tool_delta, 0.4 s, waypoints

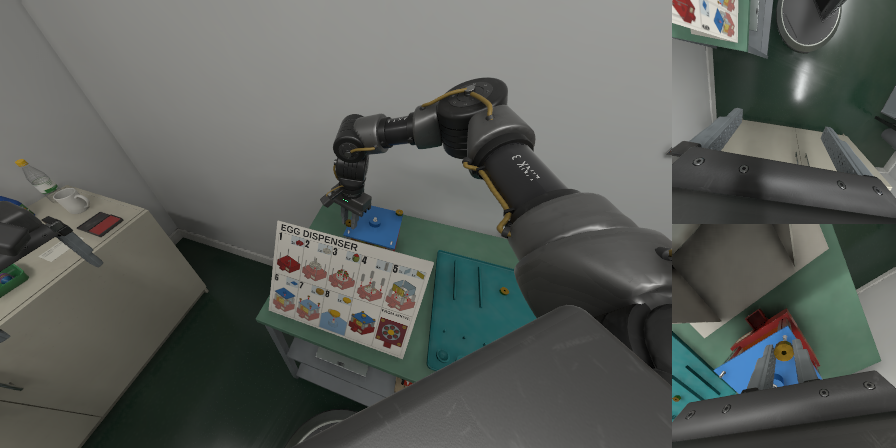R 42 554 530, 0 100 0, -77 0 63, 25. L -403 315 166, 0 100 0, -39 0 -92, 110. Base. Camera 754, 0 73 69, 100 0 0

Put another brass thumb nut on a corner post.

R500500530500500497493 L500499501 B500500500
